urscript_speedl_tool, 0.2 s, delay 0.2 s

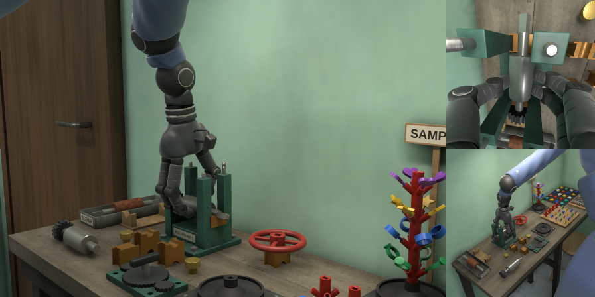R -63 266 976, 11 99 12, -73 16 -66, 33, tips 0 -28 176, 15 27 177, -15 27 178. Camera 1172, 0 15 99, 100 1 0

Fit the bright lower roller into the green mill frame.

speedl(in_tool([0.000, 0.001, 0.002, 0.00, 0.00, 0.00]), a=5)
rq_move(226)
set_thumb([0.000, 0.000, 0.000])
set_index([0.000, 0.000, 0.000])
set_middle([0.000, 0.000, 0.000])
